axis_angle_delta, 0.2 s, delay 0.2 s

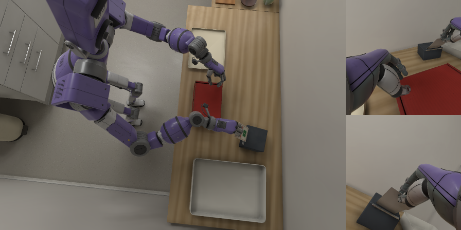R 735 -220 155, 73 -13 -67, 66 -11 74, 0, tips 15 41 124, 21 53 125, 4 52 126, -12 49 121. L 614 20 123, 10 -52 -85, -98 8 -17, 23, tips 15 -29 124, 24 -68 125, 6 -66 125, -10 -40 66. Base. Camera 428 -364 1058, -2 20 -98, 100 10 0

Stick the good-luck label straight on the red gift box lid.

right position: -5.6 5.0 2.2; rotation: 0.01 -0.04 1.00 3.1; thumb: 0.1 1.1 -0.4; index: -0.1 -0.7 -0.3; middle: 0.1 -0.4 -0.2; ring: 0.0 0.0 0.0
left position: -0.1 0.0 0.0; gripper: 2.3; thumb: 0.0 0.2 0.0; index: 0.0 0.2 0.0; middle: 0.0 -0.1 0.0; ring: 0.0 0.0 0.1
